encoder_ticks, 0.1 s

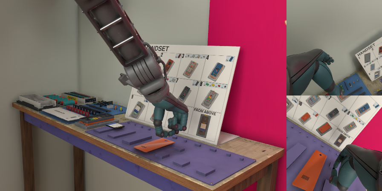R joints -66 55 15 109 7 -14 53, 234 -496 41, 0 0 -100, 100 -9 0, 0, tips 18 36 106, 18 56 108, 7 44 67, -10 42 60. L joints 102 19 -88 133 68 -101 111, 340 -21 446, 0 0 -100, -100 0 0, 96, tips 15 12 123, 21 -106 124, 4 -106 125, -13 -107 122. Torso joints 561. Base. Camera -343 -997 296, 68 71 -18, 73 -69 2
1293,2671,2216,3285,2133,1890,2647,0,18,36,106,18,56,108,7,44,67,-10,42,60,3205,2270,1043,3567,2818,897,3316,96,15,12,123,21,-106,124,4,-106,125,-13,-107,122,561,0,0,2048

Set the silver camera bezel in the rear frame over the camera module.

1324,2729,2153,3320,2125,1887,2617,0,18,38,105,19,53,107,7,44,67,-10,41,60,3205,2270,1042,3567,2818,897,3316,96,15,12,123,21,-106,124,4,-106,125,-13,-107,122,561,0,0,2048
